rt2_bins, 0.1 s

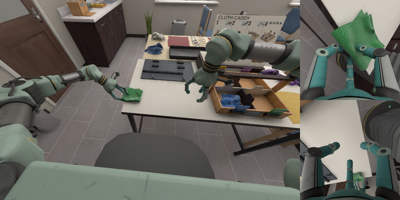R 462 -198 140, 0 0 -100, -63 77 0, 59, tips 0 -38 147, 33 19 147, -32 18 147. L 541 220 -3, -1 -67 -74, -1 -74 67, 34, tips 0 26 147, 21 -12 147, -21 -12 146. Base. Head 5 52. Camera 101 7 531, 61 5 -79, 9 -100 0

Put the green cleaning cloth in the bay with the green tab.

0 128 128 128 128 128 128 148 128 128 128 128 128 128 128 128 128 128 128 129 128 128 128 209 128 128 129 132 126 130 125 126 130 128 128 128 128 128
